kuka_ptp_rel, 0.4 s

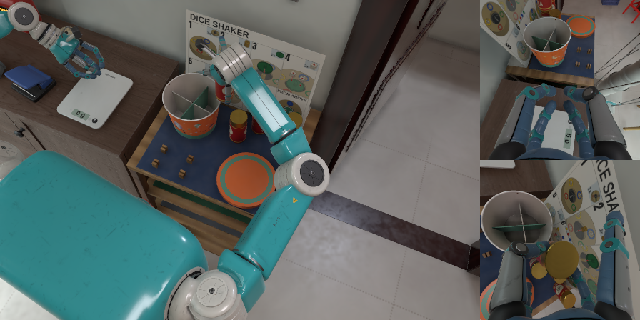R joints 85 24 -49 81 -116 81 -60, 573 30 277, 45 37 -82, 62 -78 -1, 45, tips 0 -29 122, 85 0 117, 0 29 122, -80 0 119. L joints 45 101 -44 109 140 -59 72, 418 353 240, 21 -67 -71, -53 -69 50, 20, tips 0 17 123, 17 0 123, 0 -17 123, -17 0 124. Torso joints 426. Camera -47 -351 1150, 41 21 -88, 51 -86 3

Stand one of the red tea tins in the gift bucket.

R: PTP_REL {A1 6.85, A2 -13.22, A3 -2.86, A4 -17.36, A5 -0.57, A6 -5.09, A7 -2.84}
R: GRIP(30.4)
R: SET_ring({ring_x 2.1, ring_y 0.0, ring_z 1.3})
L: PTP_REL {A1 0.03, A2 -0.01, A3 0.00, A4 0.01, A5 -0.03, A6 0.00, A7 0.05}
